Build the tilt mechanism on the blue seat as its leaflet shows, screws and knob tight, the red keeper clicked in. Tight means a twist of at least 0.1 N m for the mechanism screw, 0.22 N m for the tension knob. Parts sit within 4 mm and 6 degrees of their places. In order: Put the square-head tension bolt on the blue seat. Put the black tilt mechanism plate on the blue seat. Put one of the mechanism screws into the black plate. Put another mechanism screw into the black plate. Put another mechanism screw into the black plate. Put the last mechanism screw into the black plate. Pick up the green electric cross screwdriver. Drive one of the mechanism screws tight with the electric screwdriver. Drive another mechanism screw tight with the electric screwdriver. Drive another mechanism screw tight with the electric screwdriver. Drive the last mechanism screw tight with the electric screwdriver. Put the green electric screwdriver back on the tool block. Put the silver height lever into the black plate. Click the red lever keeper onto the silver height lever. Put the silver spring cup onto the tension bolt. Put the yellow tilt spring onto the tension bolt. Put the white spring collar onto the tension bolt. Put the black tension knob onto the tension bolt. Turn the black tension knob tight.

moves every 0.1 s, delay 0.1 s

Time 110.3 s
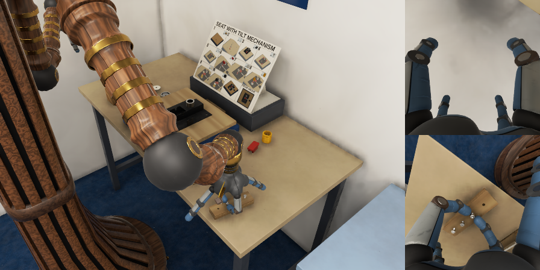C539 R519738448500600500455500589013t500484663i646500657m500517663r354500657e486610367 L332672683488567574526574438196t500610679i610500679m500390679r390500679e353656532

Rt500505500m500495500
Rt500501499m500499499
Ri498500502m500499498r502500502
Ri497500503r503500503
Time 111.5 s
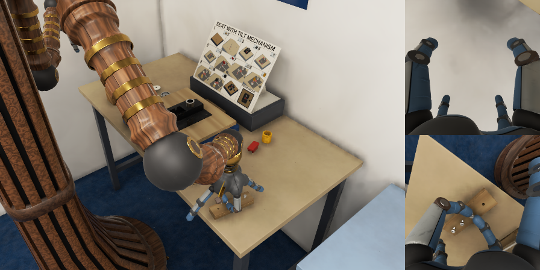C539 R519734448500600500455500589008t500487663i641500661m500514663r362500665e486608366 L332672683488567574526574438196t500610679i610500679m500390679r390500679e353656532

R479475529
R475476538i500500501e504511512
R474477541499499500500e505515517
R473477542
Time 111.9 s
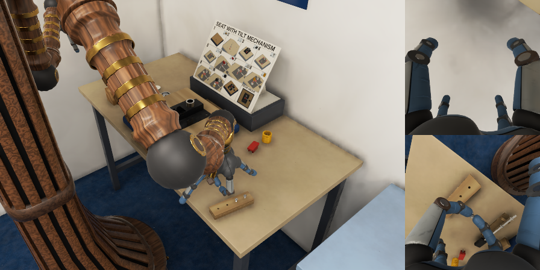C539 R511723462500600500454500589008t500487663i643500661m500514663r362500665e488611370 L332672682488567574526574438196t500610679i610500679m500390679r390500679e353656533

R473477541500499500500i501500499
R472478541
R473478541500498500500e506518528
R473480541e505521532
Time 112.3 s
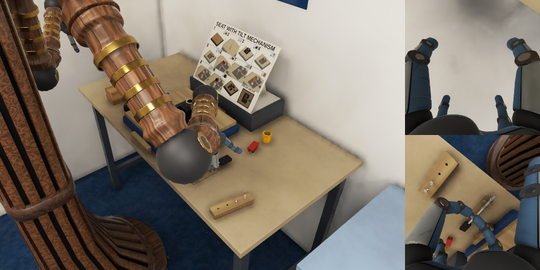C539 R499713480500600500453500588008t500487663i641500662m500514663r362500665e491618381 L332672683488567574526574438196t500610679i610500679m500390679r390500679e353656533

R472482542500499500500e504522535
R471486543500499500500e502523539
R471490544500499500500e500523542
R471494545500499500500e497524544
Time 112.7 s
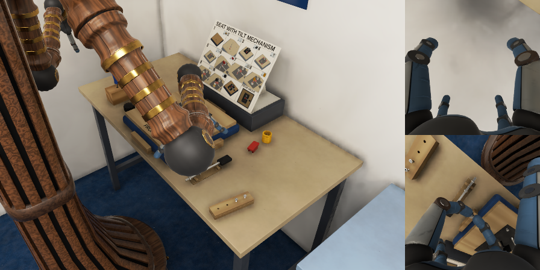C539 R487706499500600500451501587008t500487663i641500662m500514663r362500665e492628398 L332672683488567574526574438196t500610679i610500679m500390679r390500679e353656532

R471497544500498500500e493524546
R470498544e489523546
R470499544501499500500e486522546
R471500545e483520546
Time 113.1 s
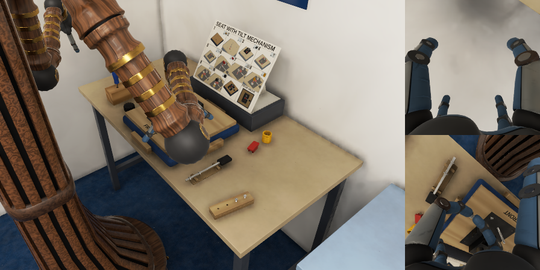C539 R474705518500600499450501586008t500487663i641500662m500514663r362500665e487638419 L332672683488567573526574438196t500610679i610500679m500390679r390500679e353656532

R472500544501499499500e480518546
R473499541
R474500539501499499500
R477500535e474513536
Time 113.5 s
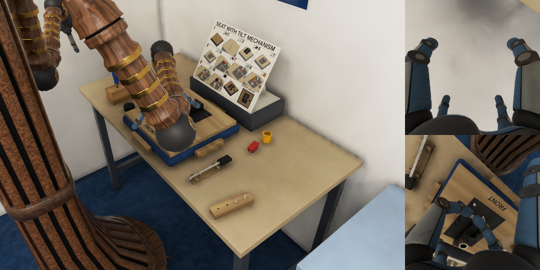C539 R461705538500600499449501586008t500487663i641500662m500514663r362500665e478645439 L332672683488567573526574438196t500610679i610500679m500390679r390500679e353656532

R480499530501499500500e474511530
R482499527
R483500527502499499500
R484501527502499499500
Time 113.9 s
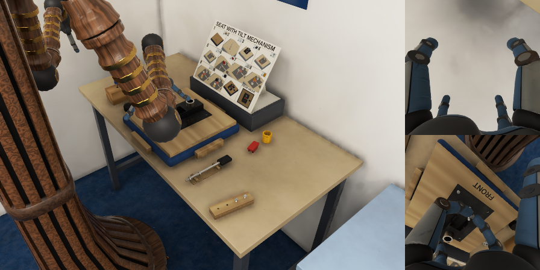C539 R452705551500600498448501585008t500487663i641500662m500514663r362500665e469648452 L332672683488567573526574438196t500610679i610500679m500390679r390500679e353656532

R485502527e511491530
R485508526502499500500e517487530
R489524521e508492522
R493535514
